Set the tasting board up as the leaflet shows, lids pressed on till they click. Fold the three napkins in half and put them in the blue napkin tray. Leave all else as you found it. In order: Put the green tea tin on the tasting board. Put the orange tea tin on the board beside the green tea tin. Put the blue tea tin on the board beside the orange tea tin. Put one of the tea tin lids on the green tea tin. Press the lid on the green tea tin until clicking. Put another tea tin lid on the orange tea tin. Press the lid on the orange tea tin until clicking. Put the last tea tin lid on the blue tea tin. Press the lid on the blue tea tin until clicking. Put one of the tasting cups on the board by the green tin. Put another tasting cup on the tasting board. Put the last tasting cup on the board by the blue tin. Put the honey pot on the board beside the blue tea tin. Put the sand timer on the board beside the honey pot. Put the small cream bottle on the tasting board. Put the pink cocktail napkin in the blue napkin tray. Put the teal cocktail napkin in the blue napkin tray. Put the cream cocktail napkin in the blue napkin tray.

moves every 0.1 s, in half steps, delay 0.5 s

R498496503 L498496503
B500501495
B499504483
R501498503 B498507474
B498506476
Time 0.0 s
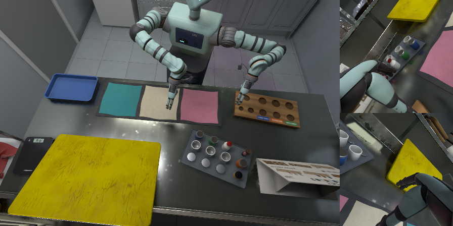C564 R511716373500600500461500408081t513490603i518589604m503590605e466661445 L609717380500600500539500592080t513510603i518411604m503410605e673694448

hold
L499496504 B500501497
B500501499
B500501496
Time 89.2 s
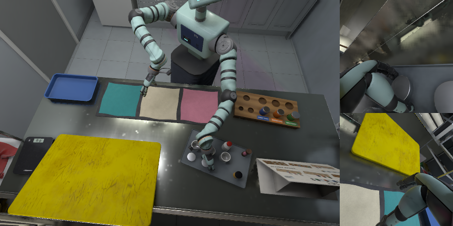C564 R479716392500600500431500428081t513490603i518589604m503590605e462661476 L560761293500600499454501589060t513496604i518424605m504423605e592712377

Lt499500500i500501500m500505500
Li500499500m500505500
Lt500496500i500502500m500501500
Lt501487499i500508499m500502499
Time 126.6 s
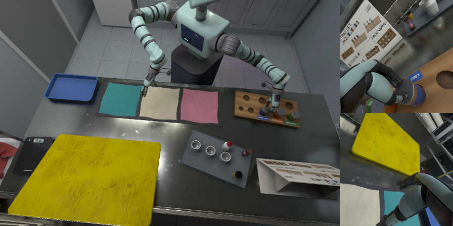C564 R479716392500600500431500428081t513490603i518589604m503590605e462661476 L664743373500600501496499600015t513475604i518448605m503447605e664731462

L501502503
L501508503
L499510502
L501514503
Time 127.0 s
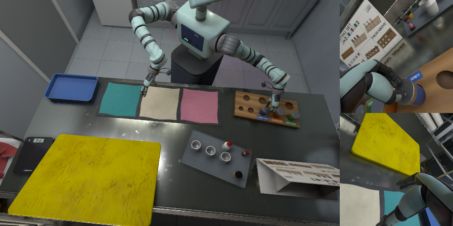C564 R479716392500600500431500428081t513490603i518589604m503590605e462661476 L664743373500600501496499600015t512474604i518447605m503447605e664731462

L501518503t501498500i500501500m500501500
L502518501t502491498i500506499m500503499
L502520501t502484495i500510497m500506498
L502520501t503481493i499513496m500506498
Lt503483494i499508497
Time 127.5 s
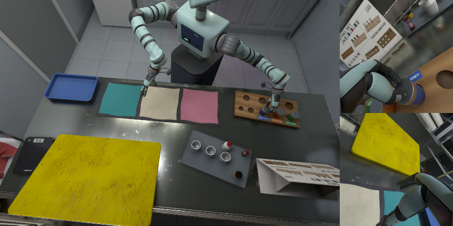C564 R478716392500600500431500428081t513490603i518589604m503590605e462661476 L664744373501600500496500600015t512474604i518447605m503447605e663731462

L503520492t501506502i500492503m500495502
L503520492t501513504m500493503
L503522495t501514504i501490503m500492503
Lt501515505i501488504m500492504
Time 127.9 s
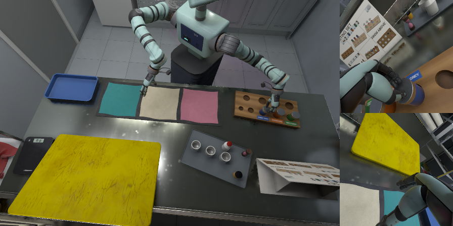C564 R478716393500600500431500428081t513490603i518589604m503590605e462661476 L664744374501600500496500600006t512471603i518453603m503451603e663732462

Lt502517505i501487504m500491504
L504524498t502518505i501486504m500491504
Lt502520504i501485503m500491503
L503526499t502521504i501485503m499490503
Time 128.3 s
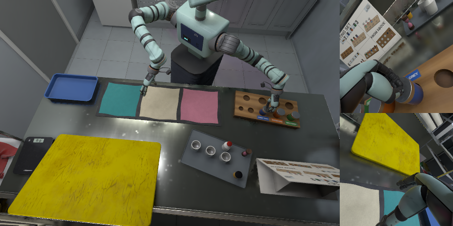C564 R478716393500600500431500428081t513490603i518589604m503590605e462661476 L664744374501600500496500600000t512466601i517456603m504451603e663732462

Lt502523504i501484503m499490504
Lt503524504i501484503
Lt503524504
L506528499t503522503i500490502m500493503
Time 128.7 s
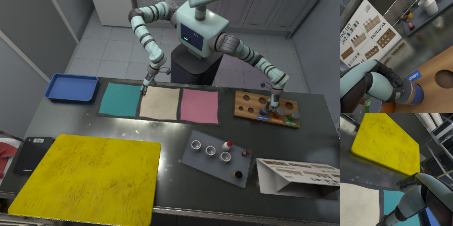C564 R478716393500600500431500428081t513490603i518589604m503590605e462661476 L664744374501600500496500600003t512467602i518452604m504450604e663732462

hold
Li500496501m500495502
Lt503513500i500506499
Lt503510500i500510499
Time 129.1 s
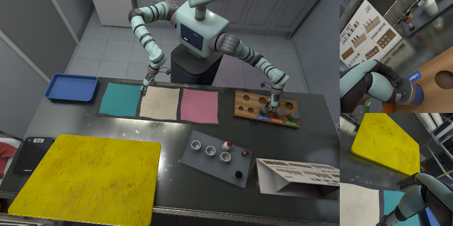C564 R478716393500600500431500428081t513490603i518589604m503590605e462661476 L664744373501600500496500600017t512474605i518442606m503445606e663732462

L506526502t503511499i499507498m499491502
L506514502t503516498i499499498m499484502
L506496502t504522497i499491498m499476501
L503468502t503527496i499484498m500469499
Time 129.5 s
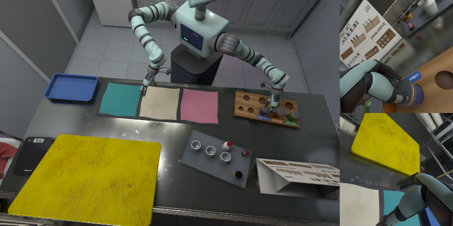C564 R478716393500600500431500428081t513490603i518589604m503590605e462661476 L663743373501600501496499600027t512482606i518438607m504447605e663731461

L497442501t499513498i500482499m500469496
L487434491t499504500i500485500m501488498e524456478
L475440476497498501500t499498502i500492501m500501501e519462460
L461460454t498497502m500507502e515468445
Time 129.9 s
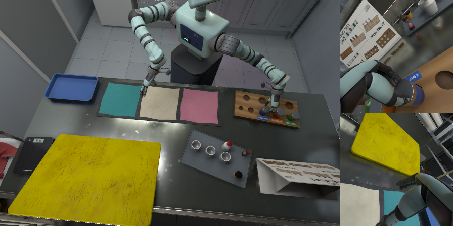C564 R478716392500600500431500428081t513490603i518589604m503590605e462661476 L664743373501600501496499600044t515494605i518437605m503436606e664730462

L449480439500496500500e510474432
L444490433500496500500e502480425
L440492431e497478421
L440492431497496501500m500501500e491480420
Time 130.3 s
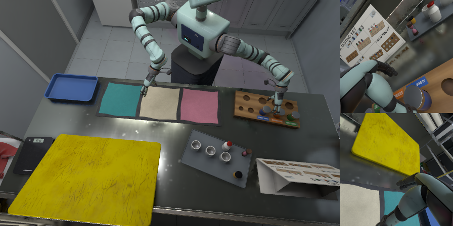C564 R479716392500600500431500428081t513490603i518589604m503590605e462661476 L662731370500600500495500600078t515506604i517418605m503412604e669721458

L437490432e485480418
L439490430497496501500e481476417
L440492431499496502500e477472420
L440492431499496502500e471470421
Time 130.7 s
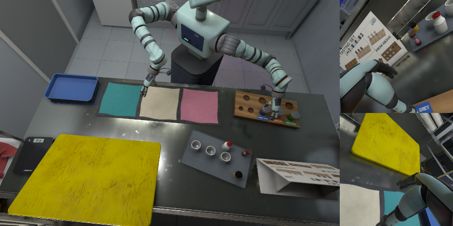C564 R479716392500600500431500428081t513490603i518589604m503590605e462661476 L650729355500600501493499600074t513504605i517418605m503417605e670715442

L439492430497496501500
L435494435497492501500
L431496437498488499500
L426496441497484501500
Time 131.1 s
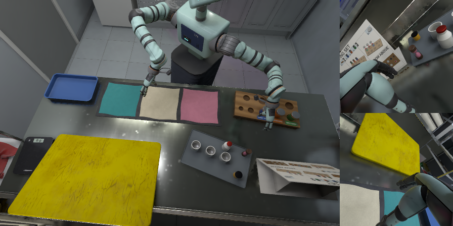C564 R479716392500600500431500428081t513490603i518589604m503590605e462661476 L636728339500600501490499599073t513504605i517418605m503418605e667709424

L425496447499480502500
L432498457499480502500
L443496462497482501500e441442448
L450496464497482501500e441496448
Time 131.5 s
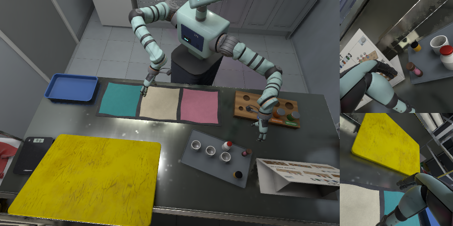C564 R479716392500600500431500428081t513490603i518589604m503590605e462661476 L622727324500600501484499599073t513504605i517418605m503418605e659699407

L443496459499480502500
L430500453499478502500e410578437
L425506454499480502500
L432516462500482500500
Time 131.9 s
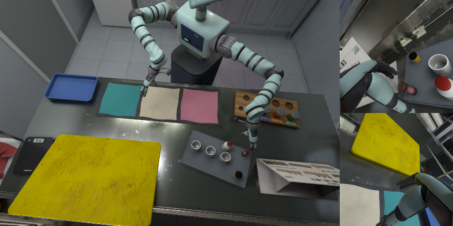C564 R478716392500600500431500428081t513490603i518589604m503590605e462661476 L607728313501600501469500595073t513504605i517418605m503418605e646685394

L457528478498488499500
L481536497
L496536502
L501528503
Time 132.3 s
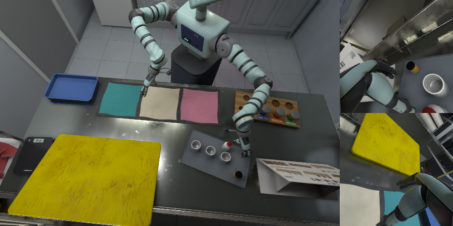C564 R479716392500600500431500428081t513490603i518589604m503590605e462661476 L594728302499600501454499589073t513504605i517418605m503418605e629696382

L499514504
L499502504
hold
hold
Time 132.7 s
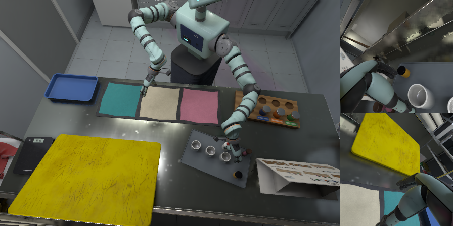C564 R478716392500600500431500428081t513490603i518589604m503590605e462661476 L588736299500600500449500586073t513504605i517418605m503418605e621702379

hold
hold
hold
L501494506
